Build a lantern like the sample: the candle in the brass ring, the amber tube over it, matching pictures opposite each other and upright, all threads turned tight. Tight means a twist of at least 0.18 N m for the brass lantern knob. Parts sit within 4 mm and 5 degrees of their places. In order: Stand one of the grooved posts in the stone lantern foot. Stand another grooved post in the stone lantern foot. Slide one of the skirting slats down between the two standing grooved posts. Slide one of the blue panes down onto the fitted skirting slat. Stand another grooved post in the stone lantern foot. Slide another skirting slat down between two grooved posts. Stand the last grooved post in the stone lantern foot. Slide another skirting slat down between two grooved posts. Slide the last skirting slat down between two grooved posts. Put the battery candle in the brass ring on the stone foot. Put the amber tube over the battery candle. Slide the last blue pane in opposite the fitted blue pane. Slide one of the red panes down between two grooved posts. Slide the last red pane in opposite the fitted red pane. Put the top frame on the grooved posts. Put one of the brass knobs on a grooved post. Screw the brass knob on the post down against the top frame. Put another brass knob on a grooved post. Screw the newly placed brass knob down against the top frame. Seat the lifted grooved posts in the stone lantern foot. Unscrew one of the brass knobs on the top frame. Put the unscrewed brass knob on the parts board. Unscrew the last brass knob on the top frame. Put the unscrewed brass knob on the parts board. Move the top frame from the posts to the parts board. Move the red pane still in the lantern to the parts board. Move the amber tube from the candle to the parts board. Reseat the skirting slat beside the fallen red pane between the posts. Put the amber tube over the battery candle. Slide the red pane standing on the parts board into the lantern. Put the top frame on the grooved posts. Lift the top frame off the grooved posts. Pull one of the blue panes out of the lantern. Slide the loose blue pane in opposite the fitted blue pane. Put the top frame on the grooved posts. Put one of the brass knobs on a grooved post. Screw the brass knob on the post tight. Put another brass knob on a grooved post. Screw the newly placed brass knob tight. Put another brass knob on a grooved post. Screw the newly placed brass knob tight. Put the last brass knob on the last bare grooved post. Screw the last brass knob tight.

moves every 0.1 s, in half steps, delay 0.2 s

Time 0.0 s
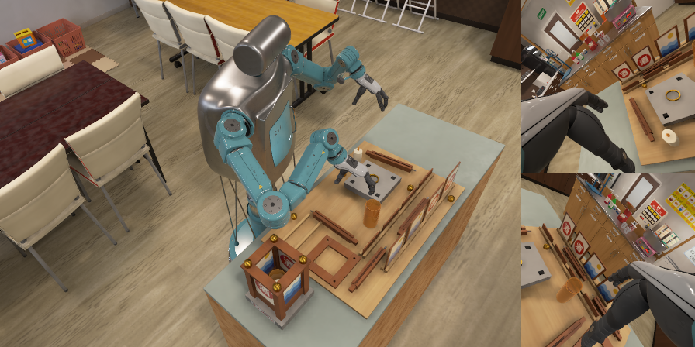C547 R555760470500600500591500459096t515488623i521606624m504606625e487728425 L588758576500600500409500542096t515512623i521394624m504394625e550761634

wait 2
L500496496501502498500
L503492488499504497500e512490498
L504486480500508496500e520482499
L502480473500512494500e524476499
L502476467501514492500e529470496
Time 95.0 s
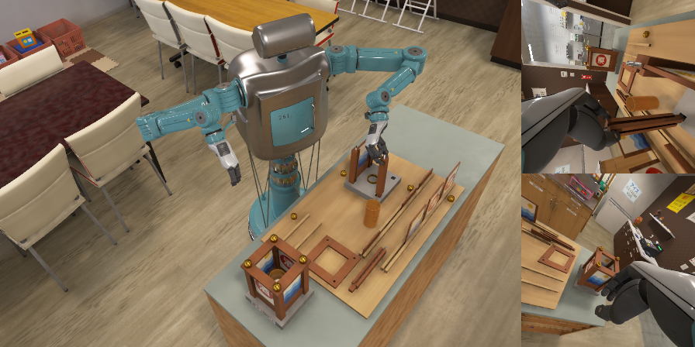C547 R455738470500600500541500409020t515530625i521564626m504564625e383718520 L588766504543578455570503572008t515469624i516437625m506455563e632724596

hold
hold
hold
L502500501501498503500
L502500501502498505500t504478492
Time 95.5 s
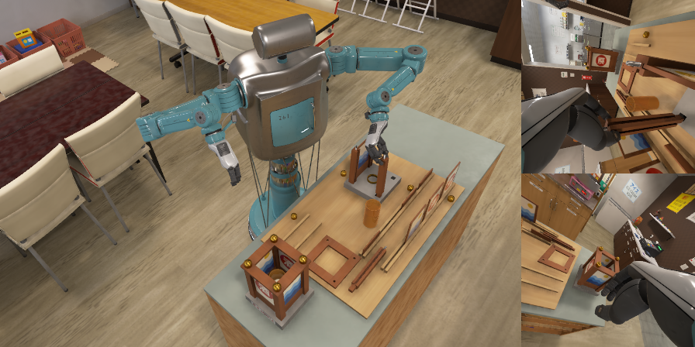C547 R455738470500600500541500409020t515530625i521564626m504564625e383718520 L588766504543578455570503572008t515469624i516437625m506455563e632723596

L502504501
L500506500
L500506500
hold
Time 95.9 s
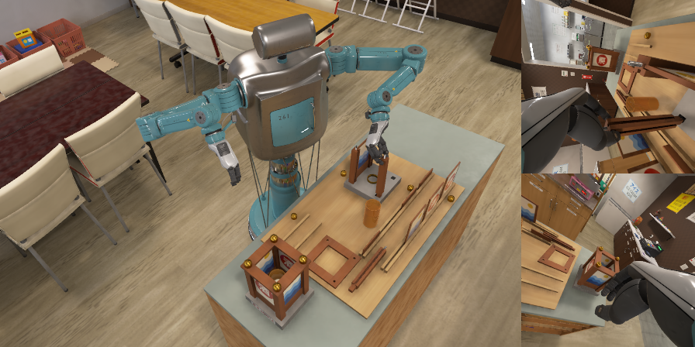C547 R455738470500600500541500409020t515530625i521564626m504564625e383718520 L588766504542579456569504572008t515469624i516436625m506455563e632723597

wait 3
L502504501503500503500
L502504501504500506500
L503506499
L502510501
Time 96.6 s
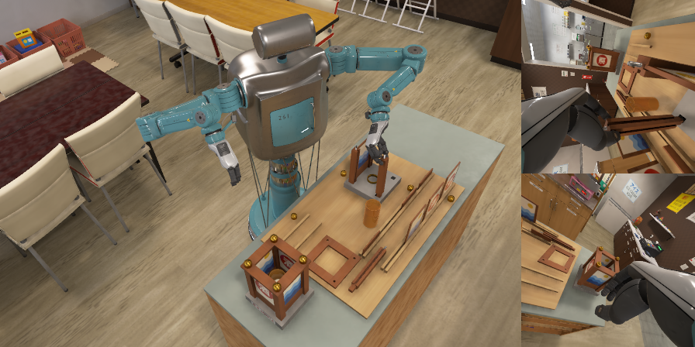C547 R455738470500600500541500409020t515530625i521564626m504564625e383718520 L588766504541580456569504572008t515468624i516436625m506455563e632723597

hold
hold
hold
hold
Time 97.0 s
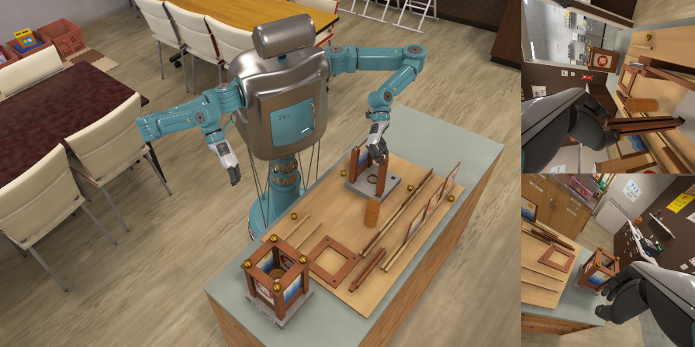C547 R454738470500600500541500409020t515530625i521564626m504564625e383718520 L588766504540581456569505572008t514468624i516436625m506455563e632723597

hold
L503506499505500504500
L503504499507498505500t506478492
L503508499505498504500
L501512498
hold
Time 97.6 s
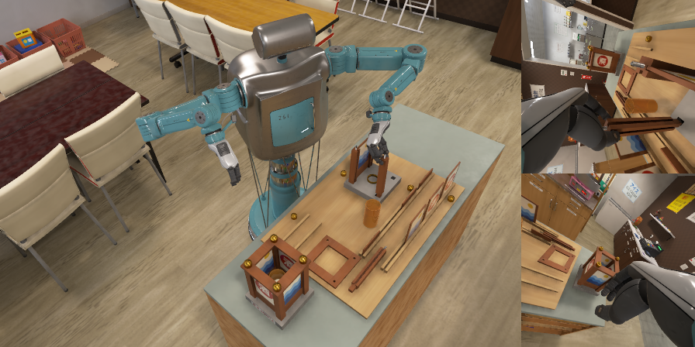C547 R455738470500600500541500409020t515530625i521564626m504564625e383718520 L588766504539582458569505573008t515468624i516436625m506455563e632722597

hold
hold
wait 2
L497508507
L494504510
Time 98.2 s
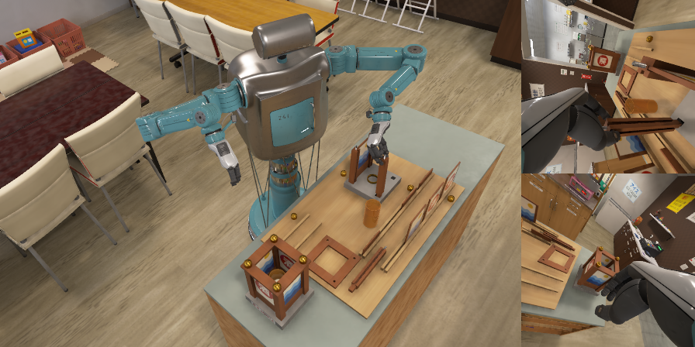C547 R454738470500600500541500409020t515530625i521564626m504564625e383718520 L588766504538582458568505573008t515468624i516436625m506455563e632722597

L494506509
L499510502
hold
hold
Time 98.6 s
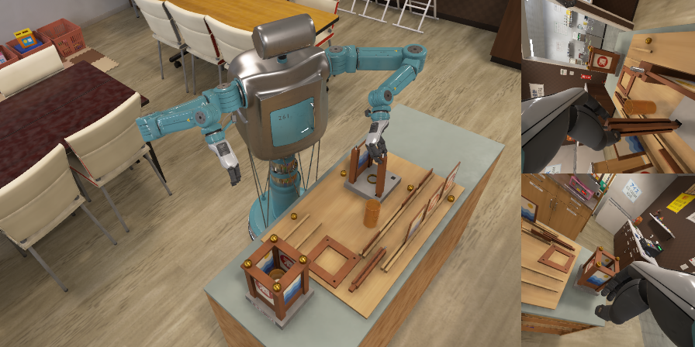C547 R455738470500600500541500409020t515530625i521564626m504564625e383718520 L587766505538583459568505573008t516468624i516436625m506455563e632722597

hold
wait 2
L506504496509504506500
L512500492513506510500
L510504491510504508500
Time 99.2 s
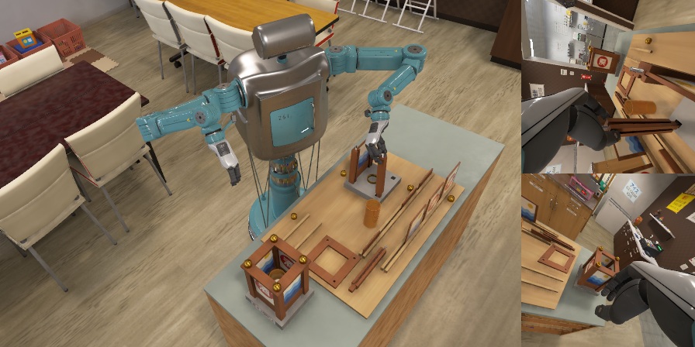C547 R454738470500600500541500409020t515530625i521564626m504564625e383718520 L587766505538583459569505573008t515468624i516436625m506455563e632722597

hold
L500508500
hold
hold
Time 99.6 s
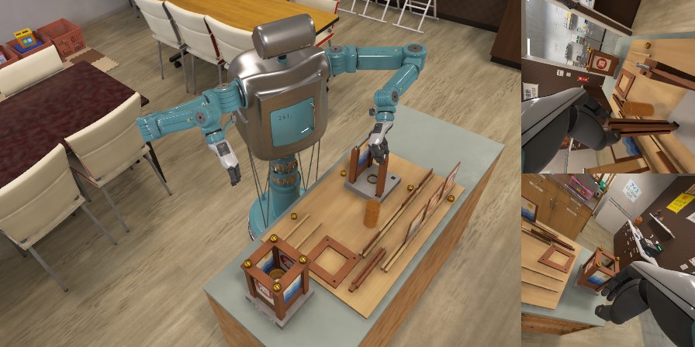C547 R455738470500600500541500409020t515530625i521564626m504564625e383718520 L588766504533587462570504571008t516468624i516436625m506455563e632721597

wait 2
L500510500
L500512500
L502516501
L502520501
L502520501
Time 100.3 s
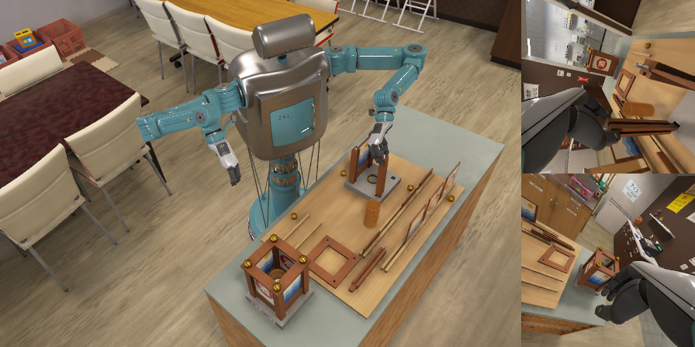C547 R454738470500600500541500409020t515530625i521564626m504564625e383718520 L588766504533586462570504571008t515468624i516436625m506455563e632721597

hold
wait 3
L504508501
L504500501
L503502499
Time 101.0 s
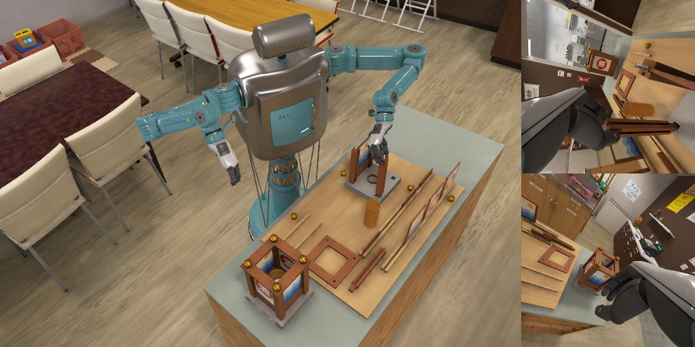C547 R454738470500600500541500409020t515530625i521564626m504564625e383718520 L588766504533586462570505571008t515468624i516436625m506455563e632722597

L501506498
L500506500
hold
hold
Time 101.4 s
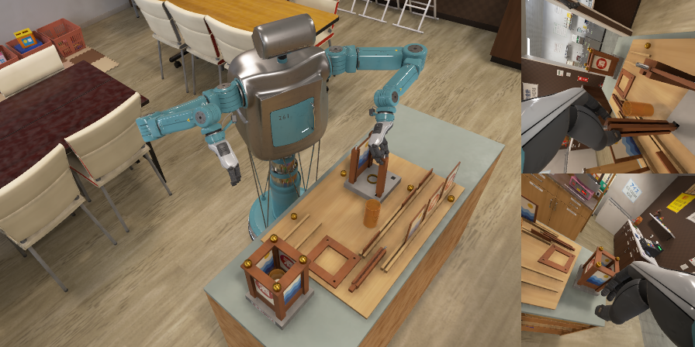C547 R455738470500600500541500409020t515530625i521564626m504564625e383718520 L588766504533587463570504571008t516468624i516436625m506455563e632721597

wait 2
L503500499506502502500
L503496497509504506500
L501498496507504505500
L498502499
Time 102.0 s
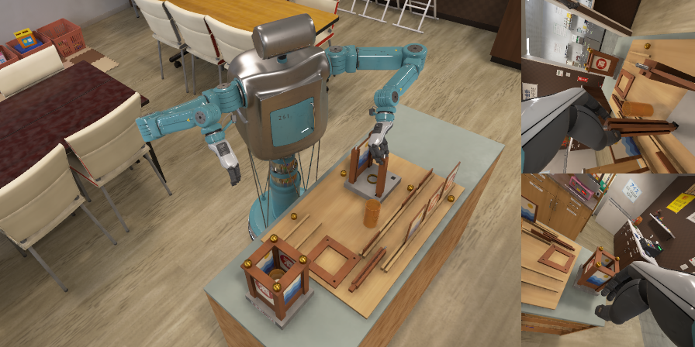C547 R455738470500600500541500409020t515530625i521564626m504564625e383718520 L589766504532587464571503571008t517468624i516436625m506455563e632721596

Lt501478492
L500502500
hold
hold
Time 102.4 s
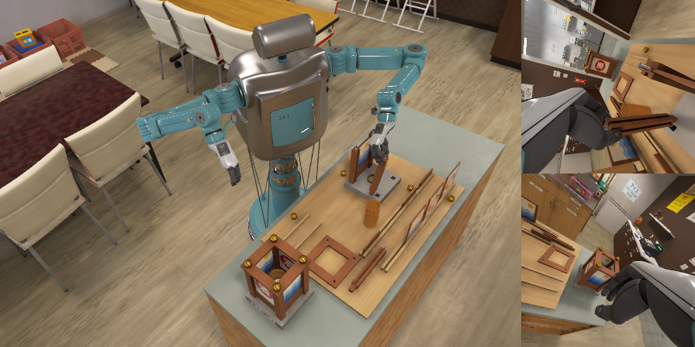C547 R455738470500600500541500409020t515530625i521564626m504564625e383718520 L588766504530589466572503570008t518469624i516437625m506455563e632721596

hold
L500496500494506487500
L499492502490510477500
L499496502492508482500t500479493i503524491
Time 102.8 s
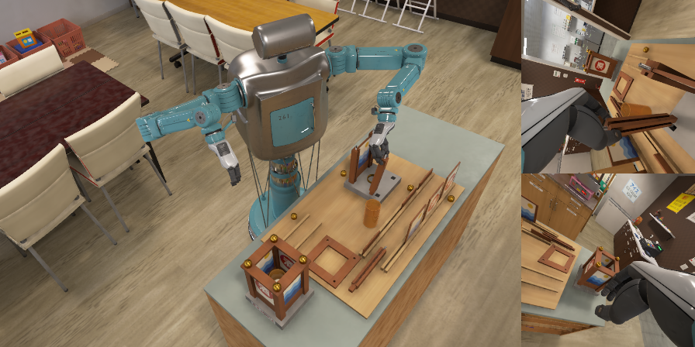C547 R455738470500600500541500409020t515530625i521564626m504564625e383718520 L589766504531589465572502569008t518469624i516436625m506455563e632721596

L500502500
L500504500
hold
hold
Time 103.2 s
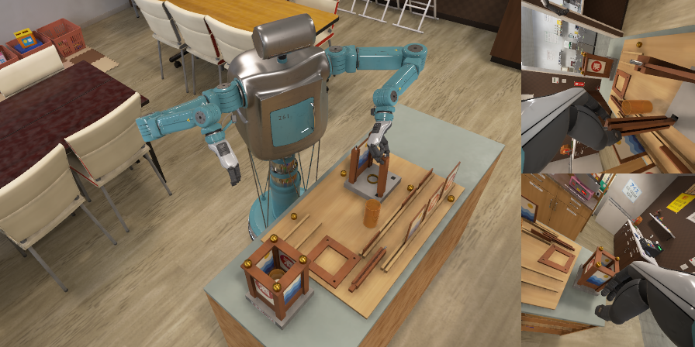C547 R455738470500600500541500409020t515530625i521564626m504564625e383718520 L589765504538583460575498566008t517469624i515437625m506455563e632721596

hold
hold
L494496504
L490492509
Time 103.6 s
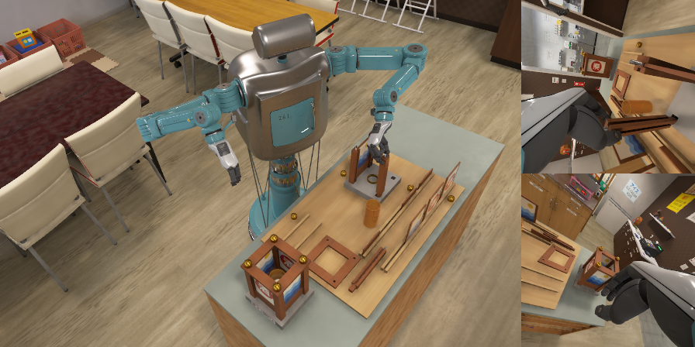C547 R455738470500600500541500409020t515530625i521564626m504564625e383718520 L589765504538583460575498566008t517469624i515437625m506455563e632721596

L493496508t500477492
L497502503
L500504500
hold
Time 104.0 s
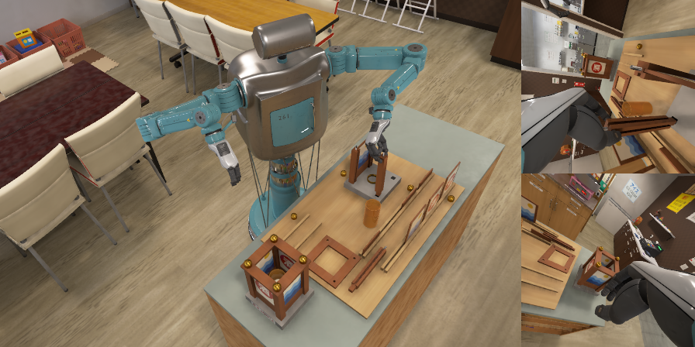C547 R455738470500600500541500409020t515530625i521564626m504564625e383718520 L587764505538583460575498566008t516469624i515437625m506455563e632720596

hold
hold
hold
L502498494502494505500
L506496490505490510500
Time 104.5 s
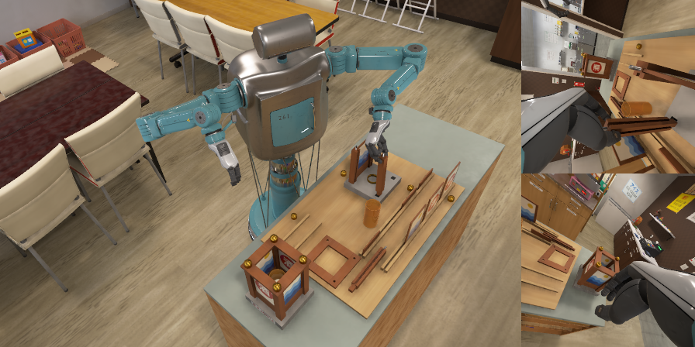C547 R455738470500600500541500409020t515530625i521564626m504564625e383718520 L587765505538583460575498566008t515469624i515437625m506455563e632721596

L506498491503494508500
L501502496
hold
hold
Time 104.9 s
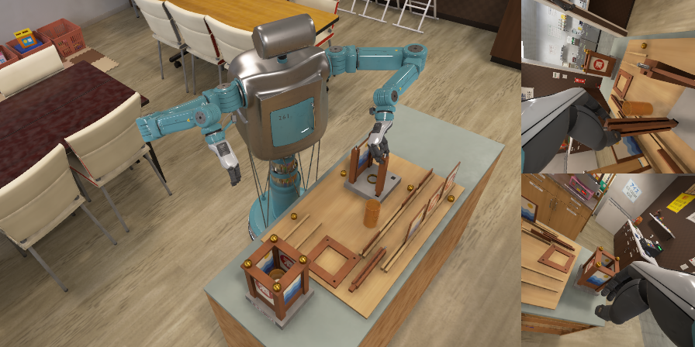C547 R455738470500600500541500409020t515530625i521564626m504564625e383718520 L588765504535586463572500569008t515469624i515437625m506455563e632720595

L500502500
hold
hold
hold
L499498502
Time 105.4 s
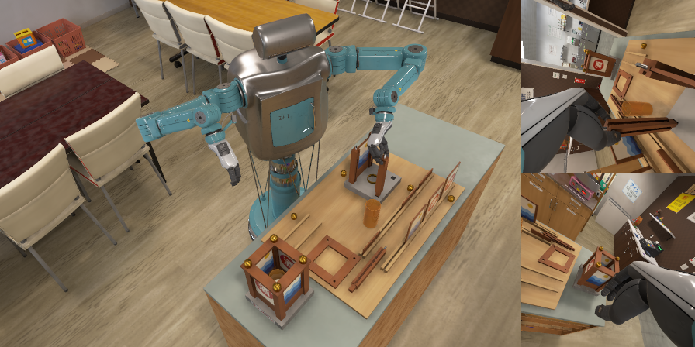C547 R455738470500600500541500409020t515530625i521564626m504564625e383718520 L588765504535586463572500569008t515469624i515437625m506455563e632721595

L497500503
L497502503
L499504502
L500508500e500496500
L500510500
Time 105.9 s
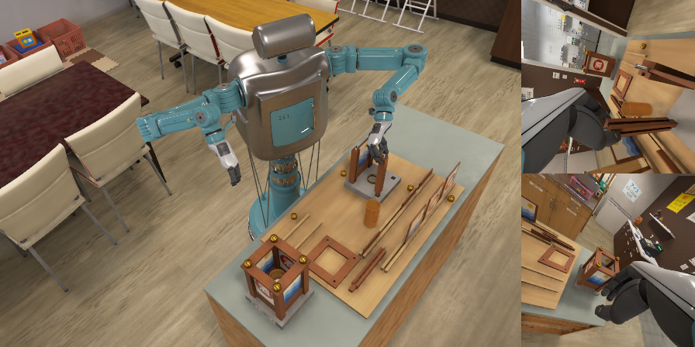C547 R455738470500600500541500409020t515530625i521564626m504564625e383718520 L588765504535586463572500569008t515469624i515437625m506455563e632721595

hold
hold
L500500500
Lt500478492
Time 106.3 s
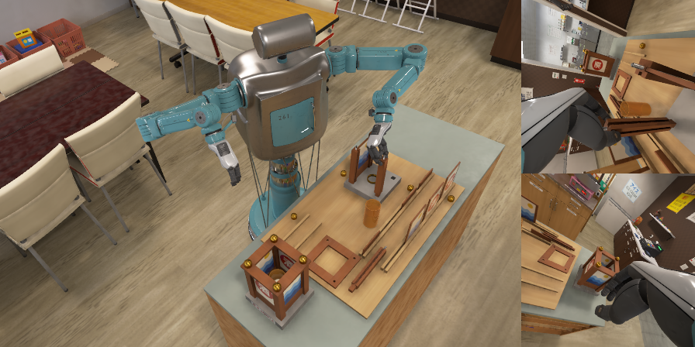C547 R455738470500600500541500409020t515530625i521564626m504564625e383718520 L588767504535586463572500569008t515469624i515437625m506455563e632721595

hold
hold
L500490500
L500482500
hold
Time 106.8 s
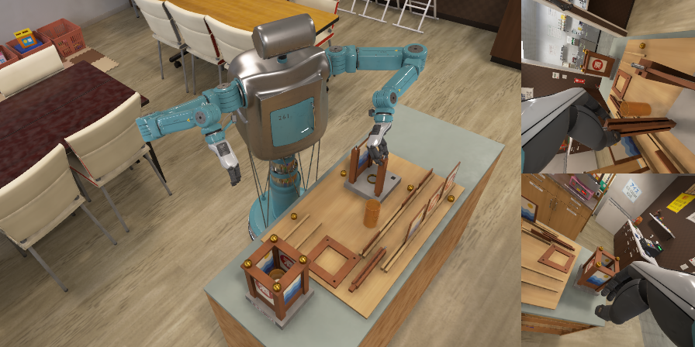C547 R455738470500600500541500409020t515530625i521564626m504564625e383718520 L588767504535586463572500569008t515469624i515437625m506455563e632721595

L500500500
hold
hold
hold
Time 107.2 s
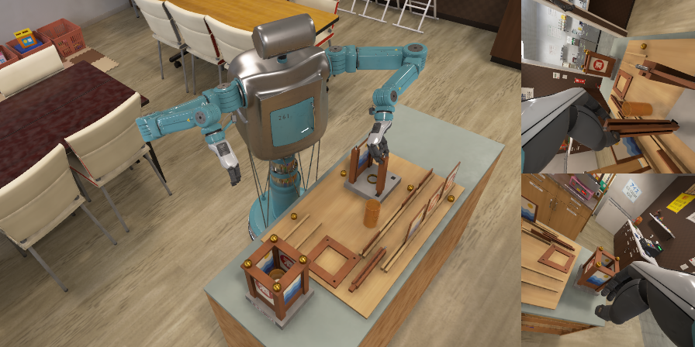C547 R455738470500600500541500409020t515530625i521564626m504564625e383718520 L588765504535586463572500569008t513469624i515437625m506455563e632720595

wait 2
L502498501498492506500
L504498501494484510500
L504502501
L502506501t503478492
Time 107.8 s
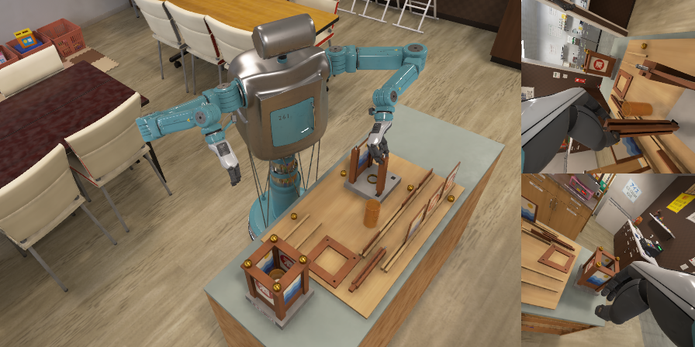C547 R455738470500600500541500409020t515530625i521564626m504564625e383718520 L588765504535586463571501571008t513469624i515437625m506455563e632720595

hold
hold
hold
hold
